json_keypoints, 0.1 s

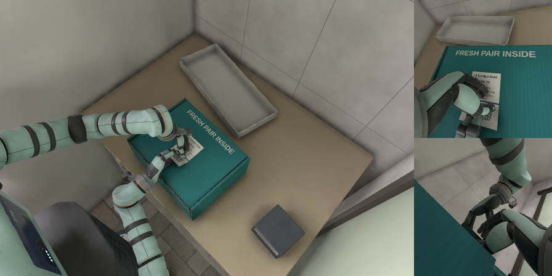R 486 38 147, 88 1 -47, 47 1 88, 15, tips 13 25 104, 17 52 105, 4 52 105. L 521 27 147, -13 -53 -84, -65 -59 47, 23, tips 13 -21 105, 18 -58 106, 3 -56 105. Base. Camera 292 -330 990, 33 36 -87, 75 -66 1
{"right": {"points": [379.5, 36.3, 202.8, 477.4, 37.9, 131.3, 493.6, 38.2, 162.0], "thumb": [12.9, 24.7, 103.9], "index": [17.0, 52.5, 104.6], "middle": [4.0, 51.5, 104.8]}, "left": {"points": [536.8, 90.1, 247.7, 506.6, 14.0, 157.2, 535.0, 39.8, 136.6], "thumb": [12.8, -20.8, 104.8], "index": [17.9, -57.7, 105.7], "middle": [3.4, -56.1, 104.9]}, "base": [0.0, 0.0, 0.000]}

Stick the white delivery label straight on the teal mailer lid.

{"right": {"points": [379.7, 36.4, 202.2, 476.6, 37.8, 128.6, 495.0, 38.2, 163.4], "thumb": [12.9, 21.8, 104.0], "index": [17.4, 53.6, 105.1], "middle": [4.0, 52.2, 104.9]}, "left": {"points": [536.5, 90.7, 241.2, 502.8, 11.6, 153.5, 536.5, 42.4, 128.3], "thumb": [12.2, -20.6, 104.8], "index": [17.8, -57.5, 105.9], "middle": [1.4, -72.5, 108.8]}, "base": [0.1, 0.1, 0.000]}
